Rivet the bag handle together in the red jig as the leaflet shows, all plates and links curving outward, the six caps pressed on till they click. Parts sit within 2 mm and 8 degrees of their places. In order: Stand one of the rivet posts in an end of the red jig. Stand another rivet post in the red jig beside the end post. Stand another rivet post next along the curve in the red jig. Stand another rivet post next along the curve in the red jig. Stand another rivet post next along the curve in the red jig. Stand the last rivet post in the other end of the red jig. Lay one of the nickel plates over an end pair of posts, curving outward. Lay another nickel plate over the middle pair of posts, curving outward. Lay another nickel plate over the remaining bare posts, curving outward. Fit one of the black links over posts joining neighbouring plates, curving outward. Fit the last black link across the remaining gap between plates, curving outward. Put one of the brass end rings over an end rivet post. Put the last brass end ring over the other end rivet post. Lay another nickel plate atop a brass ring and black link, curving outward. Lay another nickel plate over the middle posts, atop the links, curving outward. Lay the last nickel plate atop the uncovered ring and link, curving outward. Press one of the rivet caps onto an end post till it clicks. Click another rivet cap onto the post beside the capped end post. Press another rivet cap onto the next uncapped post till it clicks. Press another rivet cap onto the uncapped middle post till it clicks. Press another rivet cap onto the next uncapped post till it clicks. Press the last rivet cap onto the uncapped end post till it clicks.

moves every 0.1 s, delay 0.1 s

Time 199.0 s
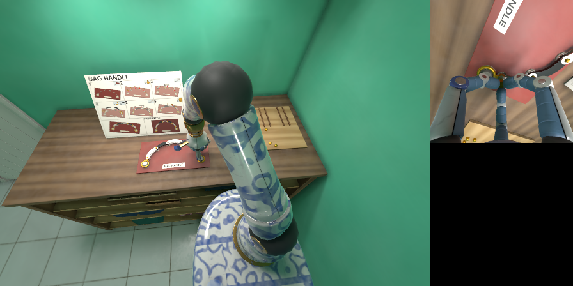C555 R482668354500600501490499600008t500488632i510506632m489507632e502545304 E494556

R500504500
R500503500
R501502500
hold
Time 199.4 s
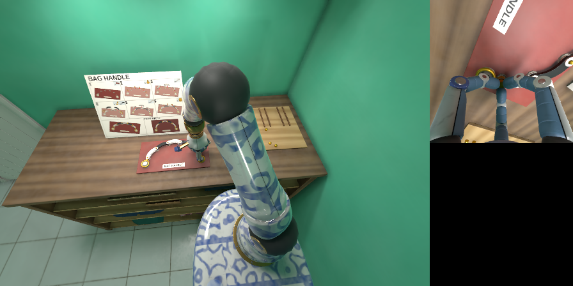C555 R482670354500600501490499600008t500488632i510506632m489507632e502545305 E494556

hold
R500503500t500506496i492495495m510495493
R500505500t500511492i487492490m515492488
R500507500t500513490i483490486m518490484
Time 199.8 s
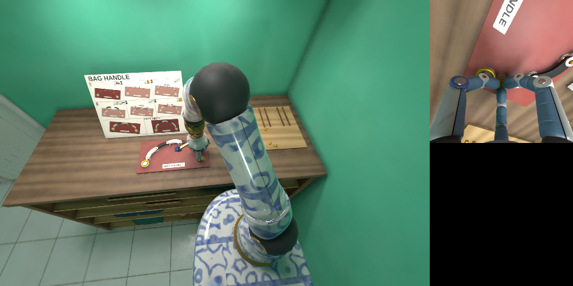C555 R482670354500600501490499600009t500488632i510506632m489507632e502545305 E494556

R500509500m519490484
hold
Rt500513491i482489485m518489485
hold
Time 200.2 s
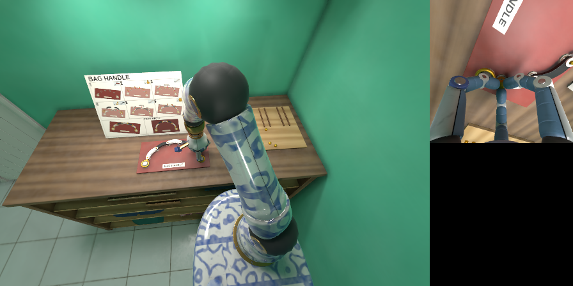C555 R482670354499600501490499600009t500488631i510506631m489507631e501545306 E494556

hold
R501504500t500507496i490494493m510494493
R501501500t500501500i499500500m501500500
R501500500t500499500i501500500m500501500
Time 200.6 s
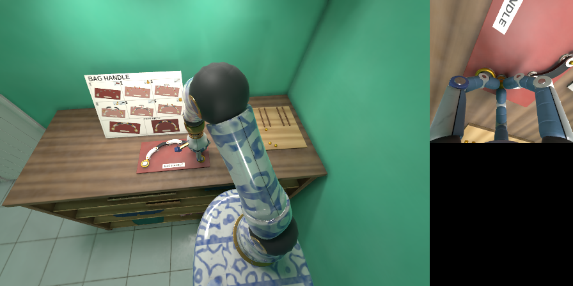C555 R482670354500600501490499600009t500488632i510506632m489506632e502545305 E494556

R501499500t500498500i502501500m499501500
R500493500t500497500i502501500m498501500
R501485501t500500499i499500500m499500500
R509478504t500498500i503502500m498501500
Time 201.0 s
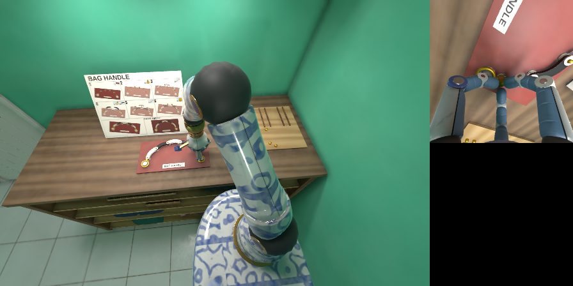C555 R483667354500600501490499600012t500486631i512507632m487507632e503544304 E494556

R519477508t500498501i503502501m498501501
R531483514
R540491518t500498501
R547497521
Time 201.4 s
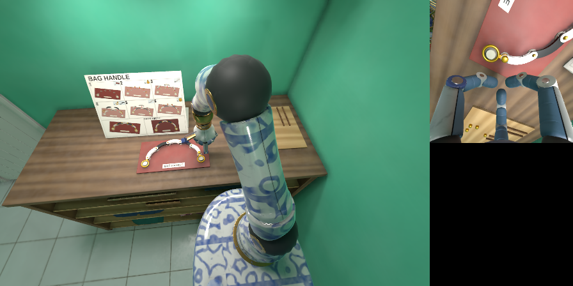C555 R495660359499600501490499600017t500484632i514508632m486508632e510541303 E494556

R550499522
R550500522
R550500522
R551500522
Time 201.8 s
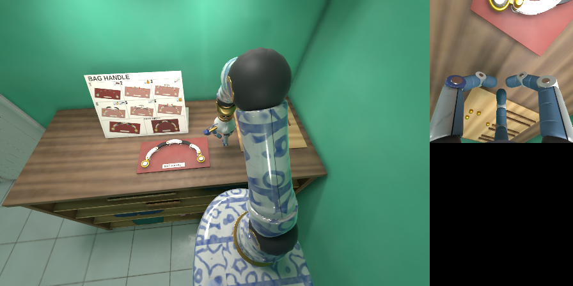C555 R516659369499600500490499600017t500483632i514509633m486508633e519542309 E494556

R551500523
R551500523
R551500522
R550500522
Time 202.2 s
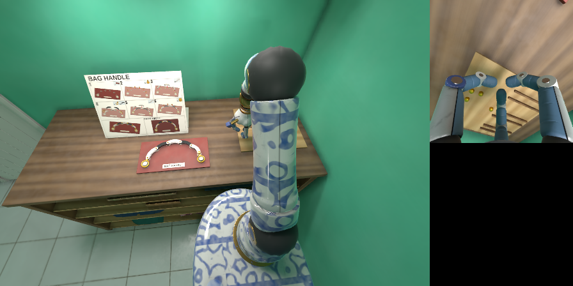C555 R539659378499600500490500600017t500483632i514509633m486508633e527545316 E494556

R550500523
R550501522e518515519
R548502520
R540505517
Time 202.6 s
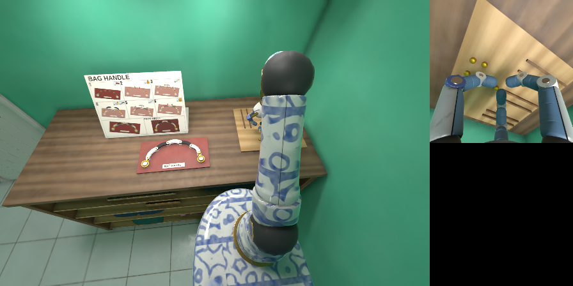C555 R560660387500600500490500600017t500483632i514509633m486508633e536552324 E494556

R531507514
R517509508
R505510503
R500507500
